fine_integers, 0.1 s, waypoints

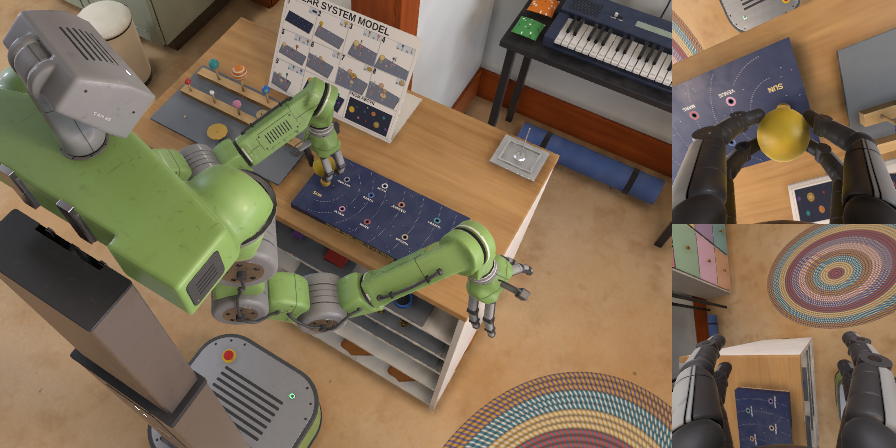R 379 -574 1076, 26 -33 -91, -96 6 -29, 126, tips 18 -74 147, 18 74 147, -18 74 147, -18 -74 147. L 541 -33 955, 0 0 -100, 37 93 0, 40, tips 19 28 146, 18 -29 146, -18 -29 146, -18 28 146. Base. Camera -235 -610 2260, 42 30 -85, 53 -85 -3
37851,-57426,107552,20331,-22605,6641,12610,1842,-7385,14667,1842,7367,14673,-1842,7367,14673,-1842,-7366,14673,54130,-3301,95529,5914,30842,28,4031,1867,2750,14631,1842,-2881,14600,-1842,-2889,14625,-1842,2808,14604,0,0,0

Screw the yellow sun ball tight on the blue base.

37822,-57453,107546,20528,-22494,6664,12610,1842,-7381,14669,1842,7362,14675,-1842,7362,14675,-1842,-7362,14675,53978,-3381,95628,18658,25276,39,2590,1838,1794,14354,1842,-1434,14240,-1842,-1399,14256,-1842,1440,14239,-20,-20,-2
